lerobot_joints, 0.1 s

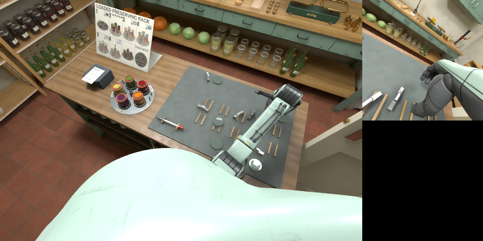R joints 62 29 86 3 -80 -5, 422 -573 84, -2 4 -100, 55 -84 -4, 72, tips 19 11 149, 30 102 150, 8 101 150, -13 48 80. Torso joints 653. Head -17 60. Camera 94 -19 796, 48 -14 -87, -29 -96 0
{"j1.pos": 61.7, "j2.pos": 28.9, "j3.pos": 85.9, "j4.pos": 2.9, "j5.pos": -80.4, "j6.pos": -4.5, "grip.pos": 62, "thumb_x.pos": 19.3, "thumb_y.pos": 10.8, "thumb_z.pos": 148.8, "index_x.pos": 30.2, "index_y.pos": 102.3, "index_z.pos": 150.3, "middle_x.pos": 8.1, "middle_y.pos": 101.5, "middle_z.pos": 149.8, "ring_x.pos": -13.3, "ring_y.pos": 48.3, "ring_z.pos": 79.6, "t1.pos": 653.0, "pan.pos": -16.6, "tilt.pos": 60.2}

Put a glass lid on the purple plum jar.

{"j1.pos": 64.5, "j2.pos": 32.7, "j3.pos": 78.7, "j4.pos": 1.7, "j5.pos": -75.4, "j6.pos": -3.0, "grip.pos": 63, "thumb_x.pos": 19.4, "thumb_y.pos": 10.4, "thumb_z.pos": 148.8, "index_x.pos": 30.2, "index_y.pos": 102.5, "index_z.pos": 150.3, "middle_x.pos": 8.1, "middle_y.pos": 101.6, "middle_z.pos": 149.9, "ring_x.pos": -13.2, "ring_y.pos": 48.3, "ring_z.pos": 79.4, "t1.pos": 653.0, "pan.pos": -16.5, "tilt.pos": 60.2}
